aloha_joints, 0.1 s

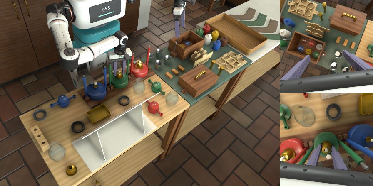R joints 83 20 -93 118 -99 88 117, 325 -31 79, 0 0 -100, -34 -94 0, 39. L joints 113 96 -92 128 -93 101 -120, 345 443 229, 22 13 -97, 50 -87 0, 128. Torso joints 378. Base. Camera 1107 -633 1059, -45 47 -76, 63 77 10
[1.969, 1.672, -1.609, 2.233, -1.616, 1.754, -2.089, 1.00, 1.442, 0.356, -1.628, 2.051, -1.723, 1.536, 2.050, 0.30, 0.378, 0.000, 0.000, 0.000]

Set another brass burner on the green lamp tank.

[1.969, 1.672, -1.609, 2.233, -1.616, 1.754, -2.089, 1.00, 1.410, 0.358, -1.601, 2.052, -1.742, 1.562, 2.538, 0.26, 0.378, 0.000, 0.000, 0.000]
